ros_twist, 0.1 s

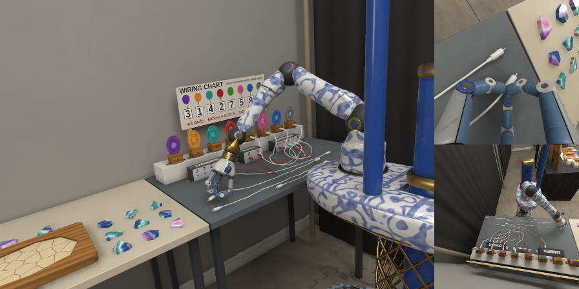R 421 401 851, -1 55 -83, 87 41 26, 1, tips 0 -9 132, 6 3 129, -8 7 132. Base. Camera -491 943 1347, 81 -52 -26, -56 -82 -11

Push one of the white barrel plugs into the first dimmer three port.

twist: {linear: {x: 0.035, y: -0.034, z: 0.100}, angular: {x: 0.00, y: 0.00, z: -0.44}}
gripper: {position: 0.000}
thumb: {thumb_x: 0.000, thumb_y: 0.012, thumb_z: -0.008}
index: {index_x: 0.000, index_y: 0.000, index_z: 0.000}
middle: {middle_x: 0.011, middle_y: -0.009, middle_z: -0.007}
cmd_vel: {linear: {x: 0.000, y: 0.000}, angular: {z: 0.00}}
